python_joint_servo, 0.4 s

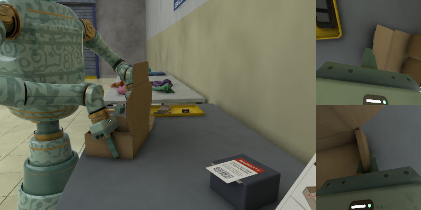R joints 48 43 -75 107 56 -82 82, 460 -185 21, 38 5 -92, 15 -99 1, 9. L joints 22 55 -51 126 56 -85 91, 371 227 40, 35 -12 -93, 9 -98 16, 0. Torso joints 369. Base. Camera 826 -831 353, -31 92 -23, 95 32 0
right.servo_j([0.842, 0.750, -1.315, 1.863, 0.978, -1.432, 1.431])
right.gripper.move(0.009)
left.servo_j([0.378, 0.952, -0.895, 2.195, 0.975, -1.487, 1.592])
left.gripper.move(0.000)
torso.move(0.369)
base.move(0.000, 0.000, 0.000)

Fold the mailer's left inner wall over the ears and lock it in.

right.servo_j([0.827, 0.745, -1.319, 1.861, 0.929, -1.418, 1.445])
right.gripper.move(0.005)
left.servo_j([0.353, 1.054, -0.782, 2.297, 1.081, -1.217, 1.581])
left.gripper.move(0.015)
